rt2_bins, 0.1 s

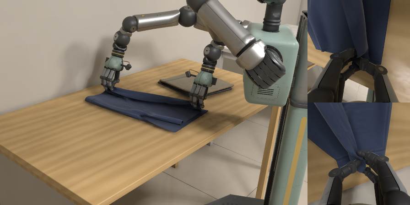R 726 -79 50, 15 32 -94, 40 85 35, 0, tips 0 -2 140, 23 3 144, 0 16 148, -23 2 143. L 304 -19 46, 15 31 -94, -41 -84 -35, 0, tips 0 -1 140, 23 -1 144, 0 -17 148, -23 4 140. Base. Camera 219 1591 721, 16 -91 -39, -98 -19 6

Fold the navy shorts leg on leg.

0 129 130 130 129 127 127 255 128 128 128 128 128 128 128 128 128 128 128 128 130 131 133 129 127 128 255 128 128 128 128 128 128 128 128 128 128 128 128 128 128 128
